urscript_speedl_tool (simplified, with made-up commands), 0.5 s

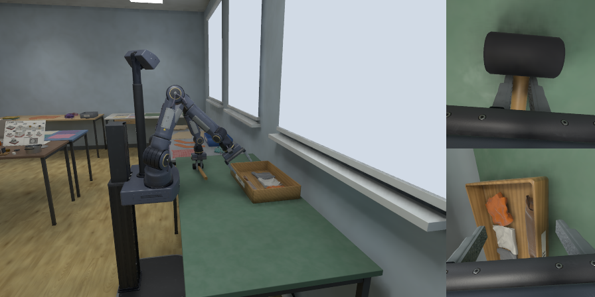R 108 474 1452, 57 81 11, -80 58 -16, 100. L -185 665 1974, 0 100 0, 95 0 30, 21. Base. Camera 688, 0 25 97, 100 0 0

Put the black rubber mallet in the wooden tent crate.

right: speedl(in_tool([0.000, 0.000, 0.000, 0.00, 0.00, 0.00]), a=5)
right: rq_move(23)
left: speedl(in_tool([-0.003, 0.002, -0.041, 0.00, 0.00, 0.00]), a=5)
left: rq_move(255)
set_base([0.000, 0.000, 0.000])
